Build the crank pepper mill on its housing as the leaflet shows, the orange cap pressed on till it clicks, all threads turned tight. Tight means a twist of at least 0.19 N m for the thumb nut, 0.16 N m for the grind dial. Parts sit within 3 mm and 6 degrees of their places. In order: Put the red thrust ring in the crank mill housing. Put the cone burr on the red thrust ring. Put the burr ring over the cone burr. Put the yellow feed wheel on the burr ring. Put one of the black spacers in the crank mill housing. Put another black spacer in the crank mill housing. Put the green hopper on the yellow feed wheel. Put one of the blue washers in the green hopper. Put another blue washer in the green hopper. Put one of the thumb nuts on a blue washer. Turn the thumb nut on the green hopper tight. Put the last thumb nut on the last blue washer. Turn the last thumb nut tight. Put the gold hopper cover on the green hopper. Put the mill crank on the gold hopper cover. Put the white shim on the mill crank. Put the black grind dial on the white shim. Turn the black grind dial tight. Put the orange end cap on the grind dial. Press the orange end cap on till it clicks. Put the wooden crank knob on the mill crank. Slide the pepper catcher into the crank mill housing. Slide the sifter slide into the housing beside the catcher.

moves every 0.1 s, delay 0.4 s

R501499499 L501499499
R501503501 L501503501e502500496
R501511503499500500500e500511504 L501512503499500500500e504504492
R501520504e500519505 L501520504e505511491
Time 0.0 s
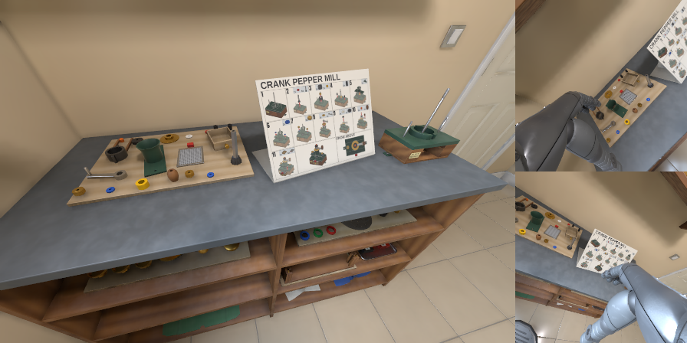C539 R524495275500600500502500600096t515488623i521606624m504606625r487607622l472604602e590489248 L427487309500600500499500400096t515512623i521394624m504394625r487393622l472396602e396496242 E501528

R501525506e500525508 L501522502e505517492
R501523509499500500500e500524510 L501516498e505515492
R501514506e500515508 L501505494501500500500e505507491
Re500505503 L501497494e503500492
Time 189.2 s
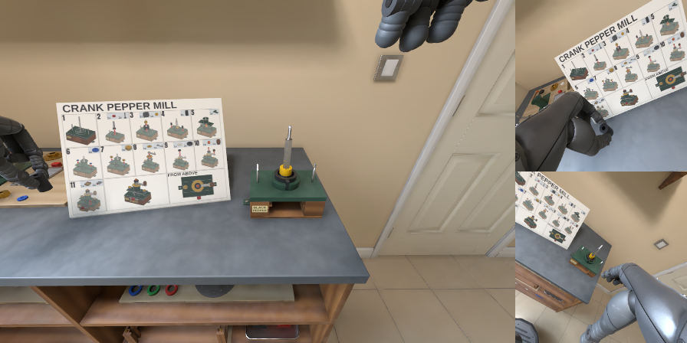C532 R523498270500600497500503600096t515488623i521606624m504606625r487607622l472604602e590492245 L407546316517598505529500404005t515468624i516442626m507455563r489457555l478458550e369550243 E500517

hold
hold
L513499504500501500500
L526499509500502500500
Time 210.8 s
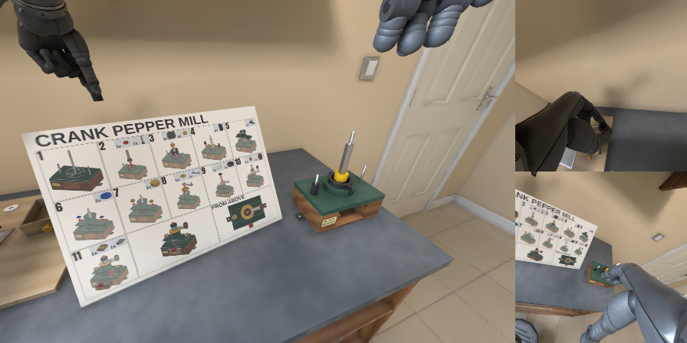C531 R523499271500600497500503600096t515488623i521606624m504606625r487607622l472604602e592492245 L414517356509598515583501444004t515465624i515439625m507455562r490457556l478458551e414518275 E500517

B501447514
B501442515
B501438516
B501434518
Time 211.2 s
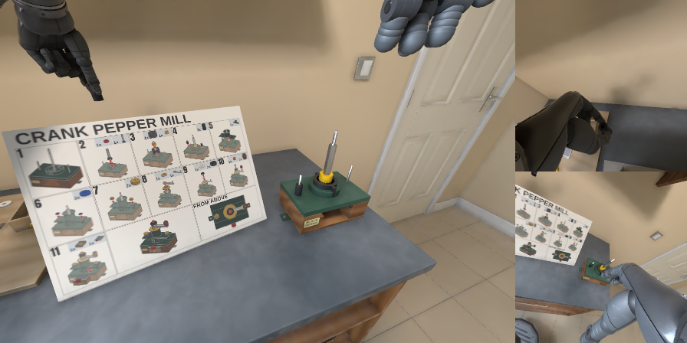C531 R523499271500600497500503600096t515488623i521606624m504606625r487607622l472604602e590492245 L414516356509598515583501444004t515465624i515439625m507455562r490457556l478458551e412518276 E500517

B501430518
B501427519
B501426519
B501423521
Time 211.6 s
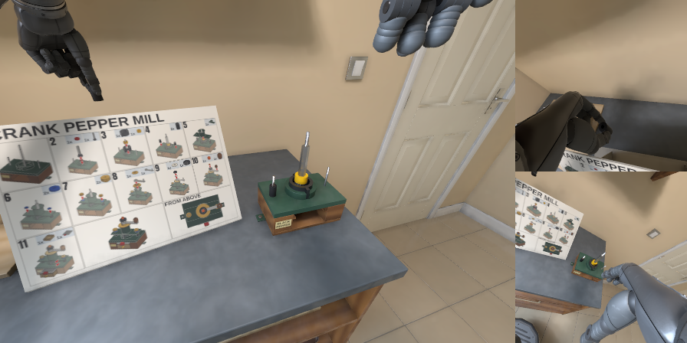C531 R523499271500600497500503600096t515488623i521606624m504606625r487607622l472604602e590492245 L414517356509598515583501444004t515465624i515439625m507455562r490457556l478458551e412518276 E500517

B502423521
B502421521
B502421520
B501422521
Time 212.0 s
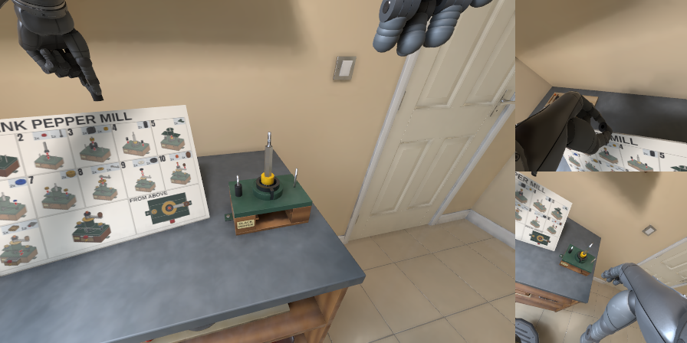C531 R523499271500600497500503600096t515488623i521606624m504606625r487607622l472604602e593492246 L414516356509598515583501444004t515465624i515439625m507455562r490457556l478458551e415518275 E500517

B501424520
Lt500490497i502511497 B501425520
B501428519
B501430519
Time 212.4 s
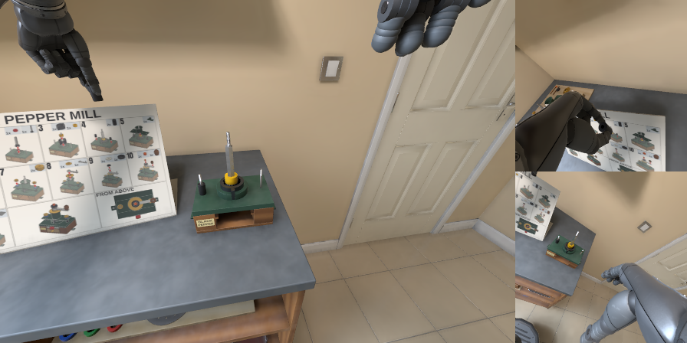C531 R523499271500600497500503600096t515488623i521606624m504606625r487607622l472604602e590492245 L414517356509598515583501444004t515465624i515439625m507455562r490457556l478458551e412518276 E500517

B502433518
B502437517
B501442515
B500446514
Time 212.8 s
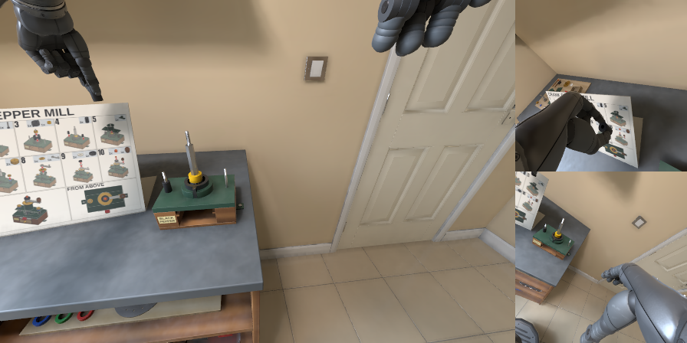C531 R523499271500600497500503600096t515488623i521606624m504606625r487607622l472604602e592492245 L414516356509598515583501444004t515465624i516439625m507455562r490457556l478458551e414518275 E500517

B500450513
B500456512
B500462510
B501468508
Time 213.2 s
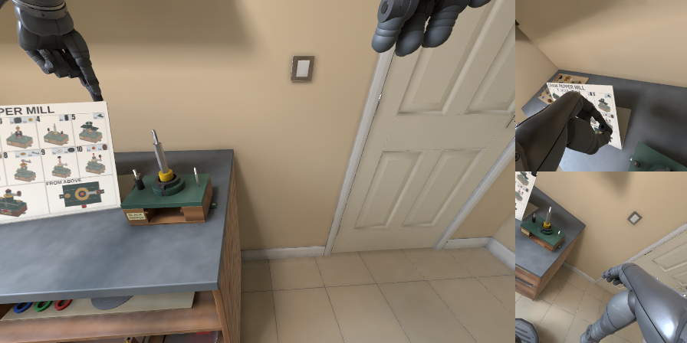C531 R523499271500600497500503600096t515488623i521606624m504606625r487607622l472604602e591492245 L414516356509598515583501444004t515465624i516439625m507455562r490457556l478458551e413518275 E500517

B501474507
B500480505
B500487504
B500493502
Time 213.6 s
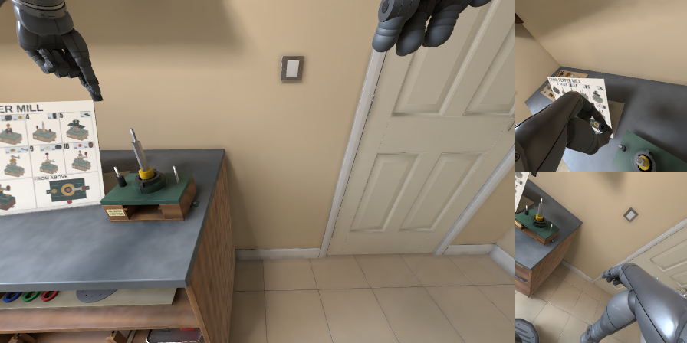C531 R523499271500600497500503600096t515488623i521606624m504606625r487607622l472604602e589492245 L414516356509598515583501444004t515465624i516439625m507455562r490457556l478458551e411518276 E500517

hold
hold
hold
hold
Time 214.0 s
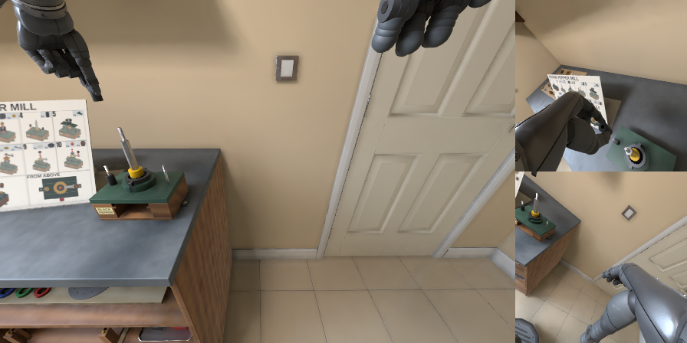C531 R523499271500600497500503600096t515488623i521606624m504606625r487607622l472604602e589492245 L414516356509598515583501444004t515465624i516439625m507455562r490457556l478458551e411518276 E500517

hold
L515500498500503500500
L528504497500505501500
L539516496501508501500
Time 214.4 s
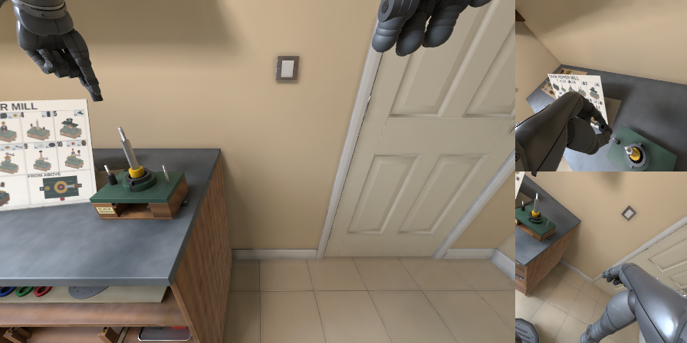C531 R523499271500600497500503600096t515488623i521606624m504606625r487607622l472604602e590492245 L414517356509598515583501444004t515465624i516439625m507455562r490457556l478458551e412518276 E500517

L542529496501508501500
L537542497500507500500e485524505
L531549498500506500500e483521501
L524552497500505500500e482522500
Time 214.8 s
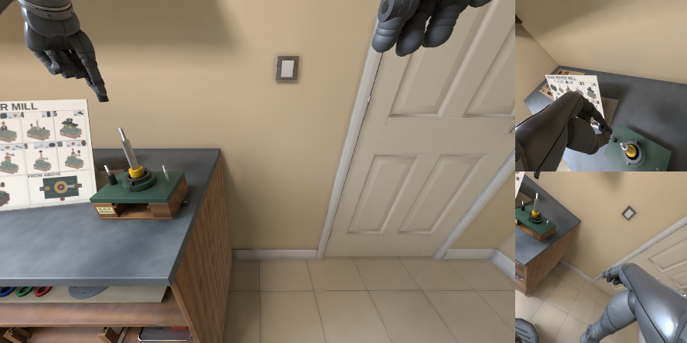C531 R523499271500600497500503600096t515488623i521606624m504606625r487607622l472604602e590492245 L419517356509598515581501441004t515465624i516439625m507455562r490457556l478458551e412519276 E500517

L522551497500505500500e486522502
L516543497
L509532499500502500500
L503517499
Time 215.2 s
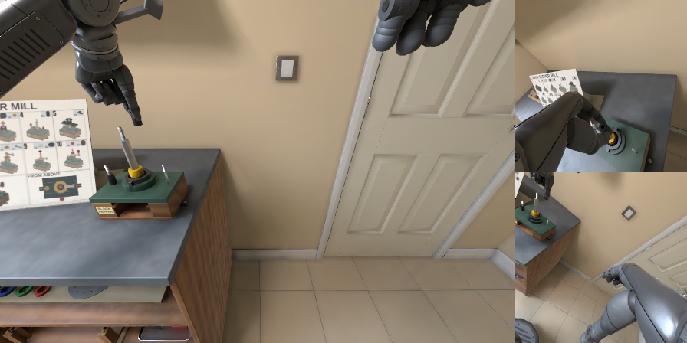C531 R523499271500600497500503600096t515488623i521606624m504606625r487607622l472604602e589492245 L433532355510598515575503433004t515465624i516439625m507455562r490457556l478458551e406527278 E500517

hold
hold
Lt502490497
hold
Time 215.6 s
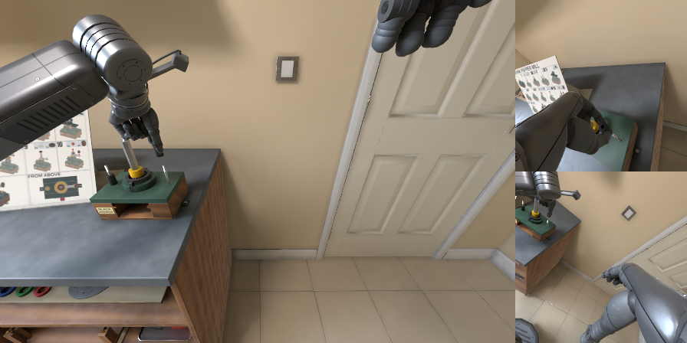C531 R523499271500600497500503600096t515488623i521606624m504606625r487607622l472604602e589492245 L440550354510598514571503430004t515465624i516439625m507455562r490457556l478458551e401535279 E500517

L501500499
L501502499
L501504499
L500504499
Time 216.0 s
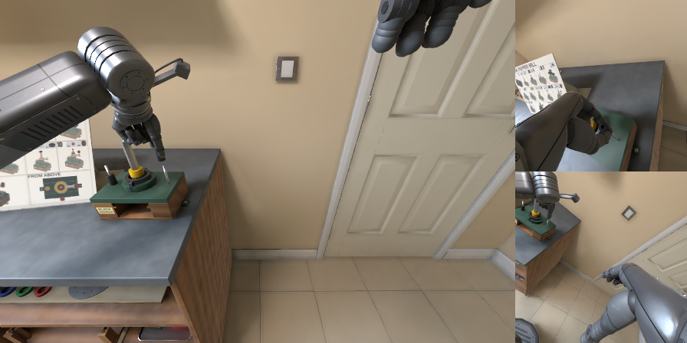C531 R523499271500600497500503600096t515488623i521606624m504606625r487607622l472604602e589492245 L440552354510598514571503430004t515466624i516439625m507455562r490457556l478458551e401536279 E500517

L500504499
L500504499
L500504499
L500503499
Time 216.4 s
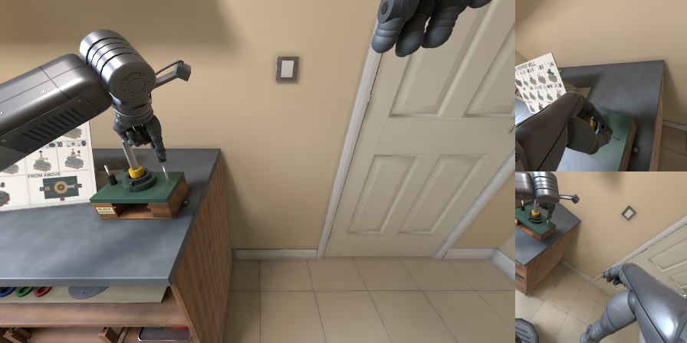C531 R523499271500600497500503600096t515488623i521606624m504606625r487607622l472604602e589492245 L440553354510598514571503430004t516466624i516439625m507455562r490457556l478458551e400537279 E500517

L500502499
L500502498
L501502498
L501503499
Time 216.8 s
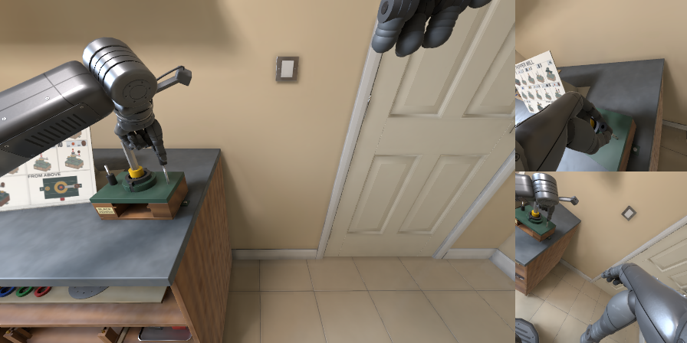C531 R523499271500600497500503600096t515488623i521606624m504606625r487607622l472604602e589492245 L440555354510598514571503430004t516466624i516439625m507455562r490457556l478458551e400538279 E500517

L501502499
hold
L500499499
hold
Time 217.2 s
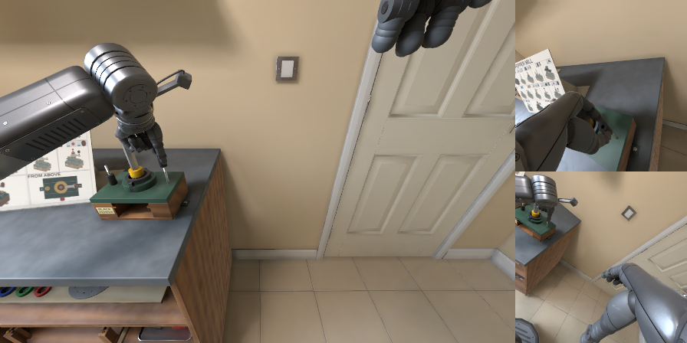C531 R523499271500600497500503600096t515488623i521606624m504606625r487607622l472604602e589492245 L440557354510598514571503430004t516466624i516439625m507455562r490457556l478458551e399539279 E500517

hold
L501507499
L501516499
L501524499
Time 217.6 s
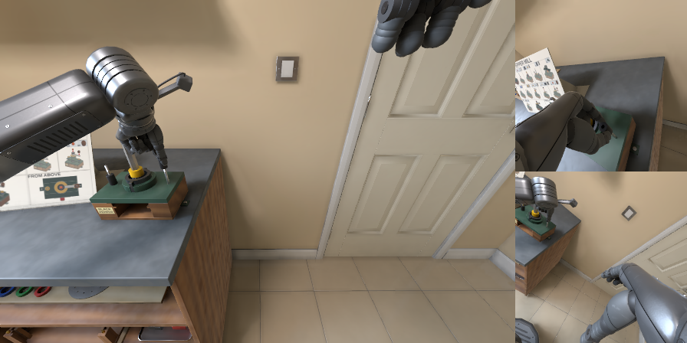C531 R523499271500600497500503600096t515488623i521606624m504606625r487607622l472604602e589492245 L440558354510598514571503430004t516466624i516439625m507455562r490457556l478458551e399539279 E500517

L501525499
L501522499
L501516499e496504498
L501508499e498502499
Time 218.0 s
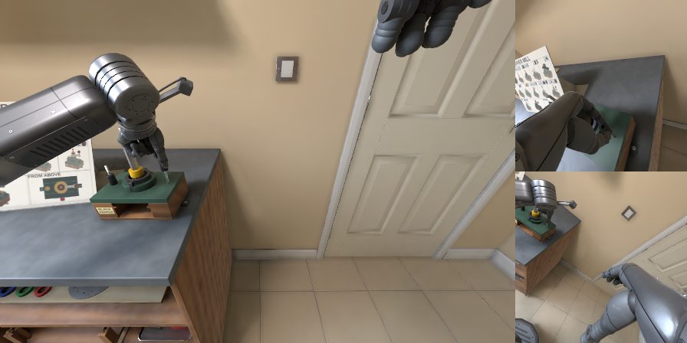C531 R523499271500600497500503600096t515488623i521606624m504606625r487607622l472604602e589492245 L440561354510598515571503430004t516466624i516439625m507455562r490457556l478458551e399541279 E500517

Le499500499
hold
hold
hold
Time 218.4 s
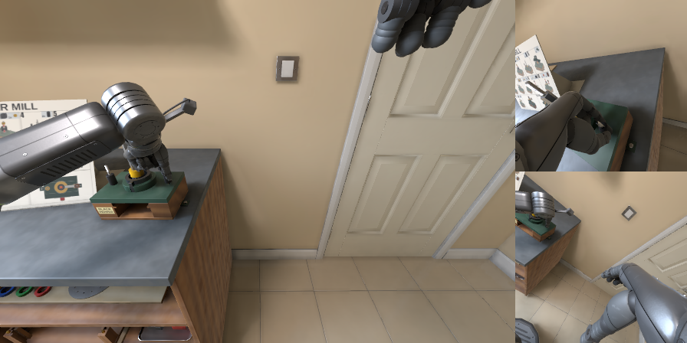C531 R523499271500600497500503600096t515488623i521606624m504606625r487607622l472604602e590492245 L440570354510598514571503430004t516466624i516439625m507455562r490457556l478458551e397545278 E500517

L501499499t500495499i501505499
Lt500499500i500500501
Lt500501500i500499500
Lt500502500i500499500
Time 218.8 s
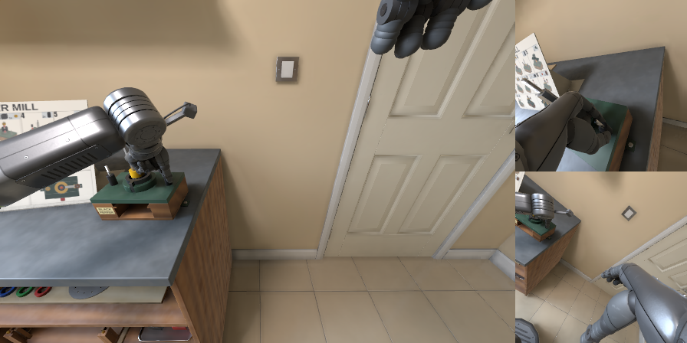C531 R523499271500600497500503600096t515488623i521606624m504606625r487607622l472604602e590492245 L440571354510598514571503430004t516466624i516439625m507455562r490457556l478458551e396545278 E500517

Lt500503500i500498499
Lt500503500i500498500
Lt500507500i500494500m500501504r500500503l501502502
Li500496500m500501506r500501504l500501503
Lr500502507l501502506
Li499500500m500500506l500500504
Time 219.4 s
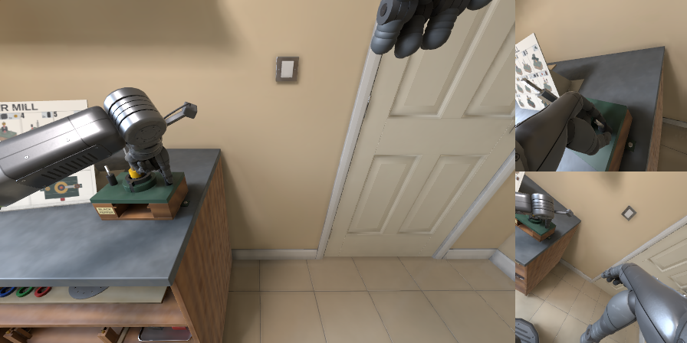C531 R523499271500600497500503600096t515488623i521606624m504606625r487607622l472604602e590492245 L440571354510598514571503430007t516468624i516436626m507455562r490457556l478458551e396545278 E500517

L500492499m499500506r500500504l500500502
L500480499m500500502r500500502l500500502
L501468499m500500502r500500502
L501462499m500500502
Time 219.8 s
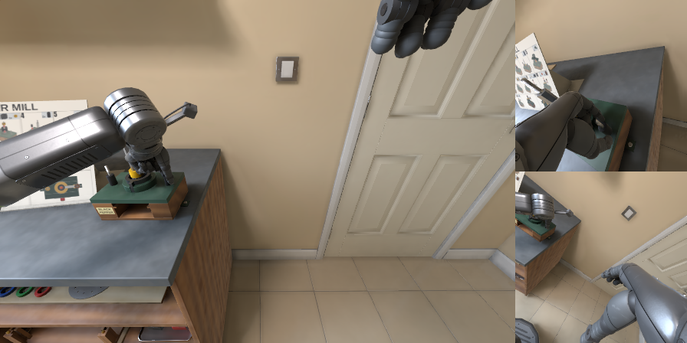C531 R523499271500600497500503600096t515488623i521606624m504606625r487607622l472604602e590492245 L440571354510598514571503430016t515474624i516431625m507456568r490459561l478460555e396545278 E500517

L501468499r500500502l500500501
L500482499
hold
L500499499l501501501
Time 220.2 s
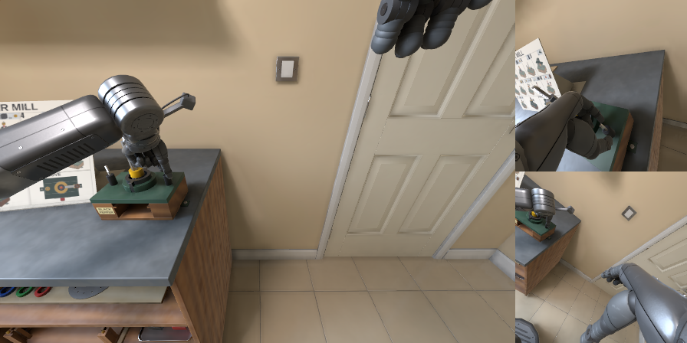C531 R523499271500600497500503600096t515488623i521606624m504606625r487607622l472604602e590492245 L440565354510598514571503430016t515475624i515431626m507457572r490459564l478460558e398543278 E500517

hold
L500497498t500502500i500498500
L500487495t500508500i500493500
L498475490t500513500i500487500
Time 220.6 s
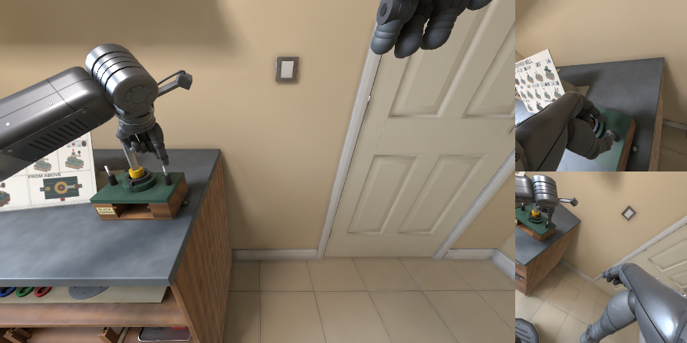C531 R523499271500600497500503600096t515488623i521606624m504606625r487607622l472604602e589492245 L440557354510598514571503430016t515475624i515431626m506457574r490459566l478460559e400539279 E500517

L493467477501497500500t500517500i500484500e495479487
L486468464501493499500t500518500i500482500e485471475
L476476455502487498500t500517500i500484500e476471465
L467488454503483497500e472478460
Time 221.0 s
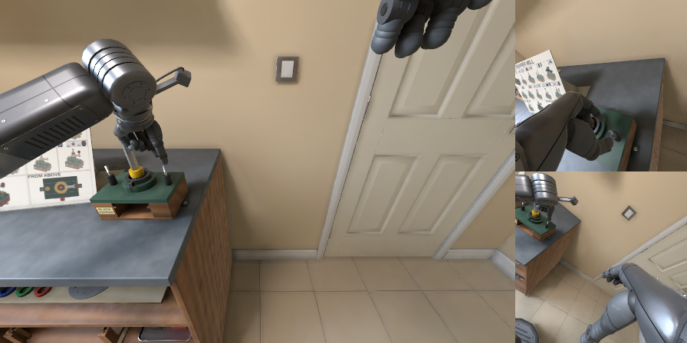C531 R523499271500600497500503600096t515488623i521606624m504606625r487607622l472604602e590492245 L440552353510598515571503430026t515481625i515425626m506457574r490459566l479461559e400537278 E500517

L461494460504481497500e472482458
L457498467503481497500e475490462
L455499478503481497500e480499472
L452500487503480498500
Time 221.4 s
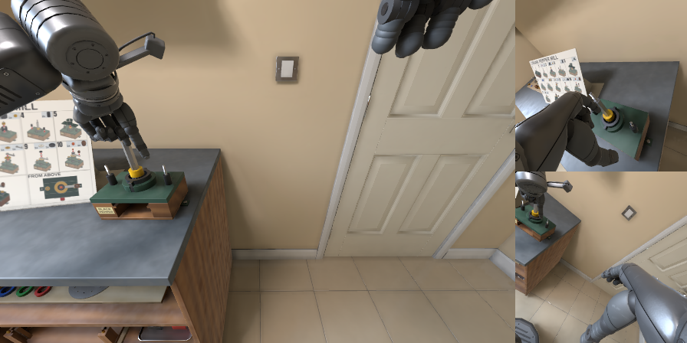C531 R523499271500600497500503600096t515488623i521606624m504606625r487607622l472604602e589492245 L433544340510598518579503439054t515500625i515406626m506457574r490459566l479461559e394529270 E500517

L450500497504480498500
L449503503504480498500
L454515506504483499500
L462527506503485500500
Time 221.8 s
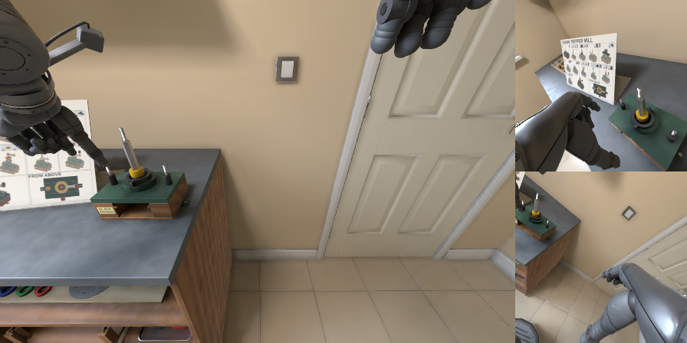C531 R523499271500600497500503600096t515488623i521606624m504606625r487607622l472604602e590492245 L416543329508596526592502462059t515503625i515403626m506457574r490459566l479461559e384525256 E500517

L477531504502491500500e491515495
L491527501e493511495
L500516499
hold
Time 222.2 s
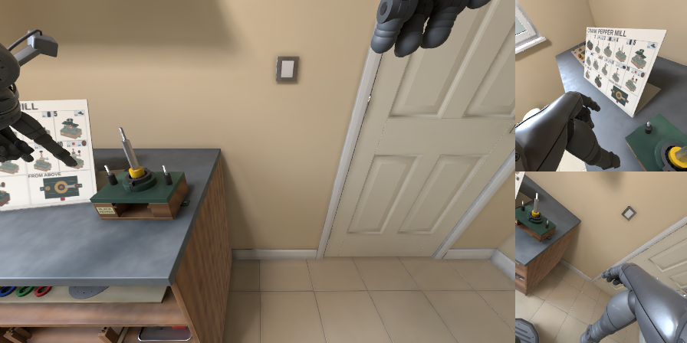C531 R523499271500600497500503600096t515488623i521606624m504606625r487607622l472604602e590492245 L396547330503595532599501486059t515503625i515403626m506457574r490459566l479461559e379530251 E500517

hold
hold
hold
B501503500
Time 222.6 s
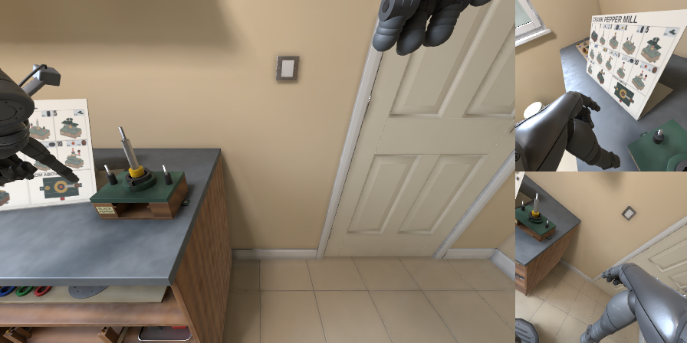C531 R523499271500600497500503600096t515488623i521606624m504606625r487607622l472604602e590492245 L392556331502594533600501492059t515503625i515403626m506457574r490459566l479461559e376535250 E500517

B502508500
B503515500
B504522500
B505528499
B506534499
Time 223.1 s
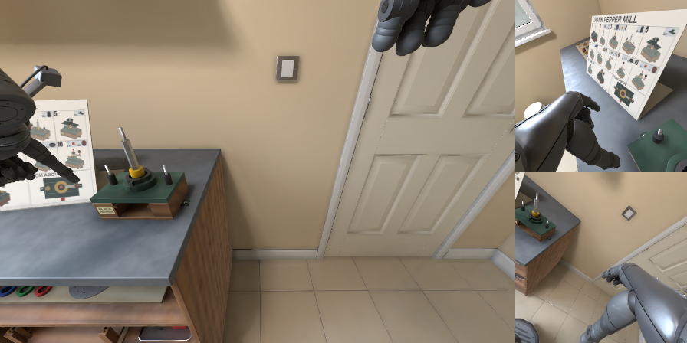C531 R523499271500600497500503600096t515488623i521606624m504606625r487607622l472604602e589492245 L392556331502594533600501492059t515503625i515403626m506457574r490459566l479461559e376535250 E500517

B507539499
B509544500
B510549500
B511554499
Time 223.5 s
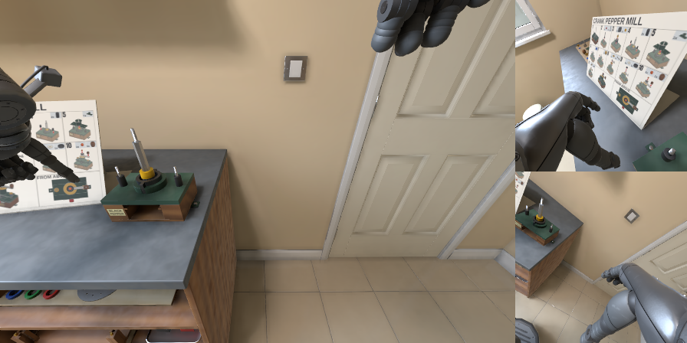C531 R523499271500600497500503600096t515488623i521606624m504606625r487607622l472604602e591492245 L392556331502594533600501492059t515503625i515403626m506457574r490459566l479461559e377535249 E500517

B511558499
B512561499
B512565499
B513567499
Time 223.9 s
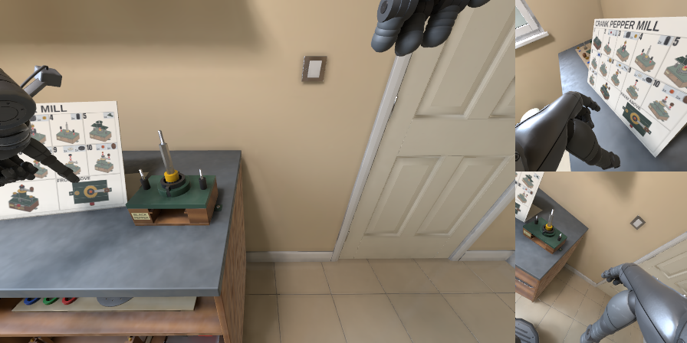C531 R523499271500600497500503600096t515488623i521606624m504606625r487607622l472604602e589492245 L392556331502594533600501492059t515503625i515403626m506457574r490459566l479461559e376535250 E500517

B513570499
B514572499
B514572499
L500499499 B514572499
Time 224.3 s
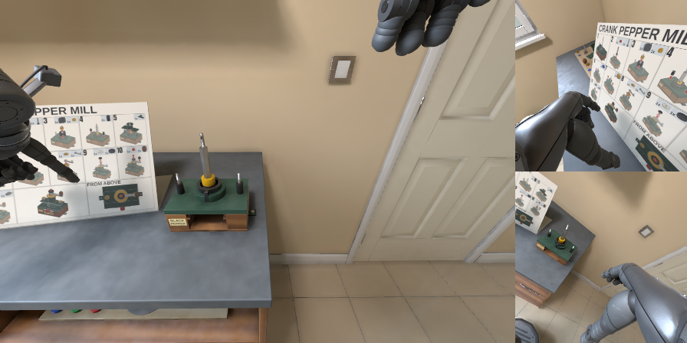C531 R523499271500600497500503600096t515488623i521606624m504606625r487607622l472604602e593492244 L392556331502594533600501492059t515503625i515403626m506457574r490459566l479461559e379535249 E500517

B514572499
B514571499
B513569499
B513568499
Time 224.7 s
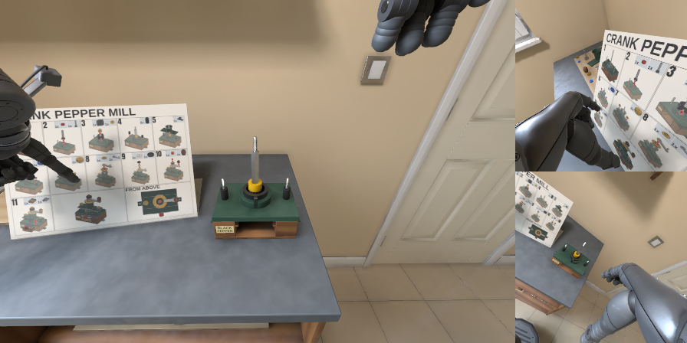C531 R523499271500600497500503600096t515488623i521606624m504606625r487607622l472604602e590492245 L392556331502594533600501492059t515503625i515403626m506457574r490459566l479461559e376535250 E500517

B513566499
B512563500
B511559500
B510554499
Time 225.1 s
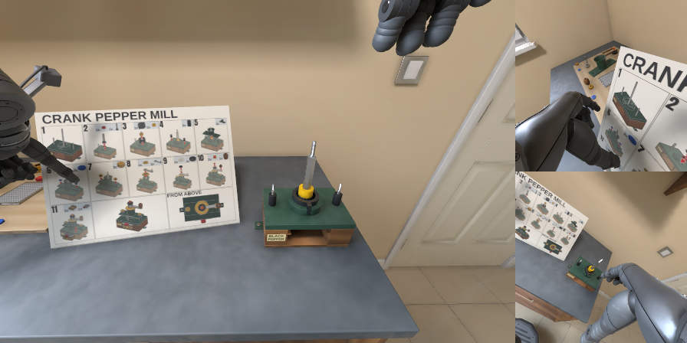C531 R523499271500600497500503600096t515488623i521606624m504606625r487607622l472604602e593492244 L392557331502594533600501492059t515503625i515403626m506457574r490459566l479461559e380535249 E500517

Lt500499500 B510550499
B509546499
B508540500
B507535499
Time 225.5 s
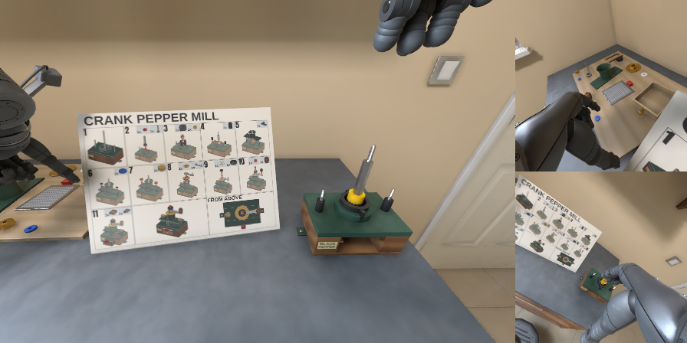C531 R523499271500600497500503600096t515488623i521606624m504606625r487607622l472604602e591492245 L392557331502594533600501492059t515504625i515403626m506457574r490459566l479461559e377535250 E500517

B506529499
B504523499
B503516500
B502510500
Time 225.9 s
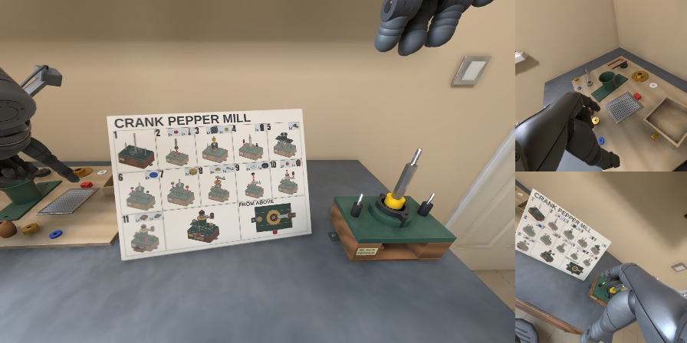C531 R523499271500600497500503600096t515488623i521606624m504606625r487607622l472604602e591492245 L392557331502594533600501492058t515503624i515403626m506457574r490459566l479461559e377535250 E500517

hold
hold
hold
hold
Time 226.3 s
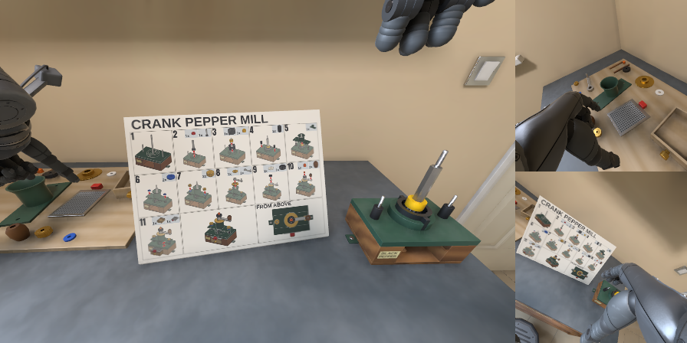C531 R524499271500600497500503600096t515488623i521606624m504606625r487607622l472604602e591492245 L392556331502594533600501492058t515503624i515403626m506457574r490459566l479461559e377535250 E500517

hold
R500499499 L490501504501498500500
L481503509501496500500
L470506515502493500500
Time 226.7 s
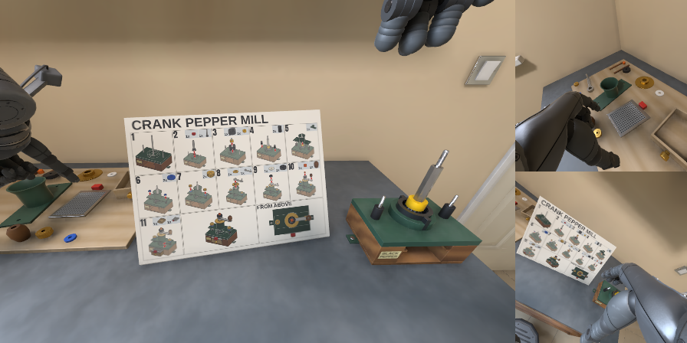C531 R523499271500600497500503600096t515488623i521606624m504606625r487607622l472604602e589492245 L392556331502594533600501492058t515503624i515403626m506457574r490459566l479461559e376535250 E500517

L462508519502491500500
L457510521503490500500
L456509521503490500500e504502509
L455509521503490500500e506500511
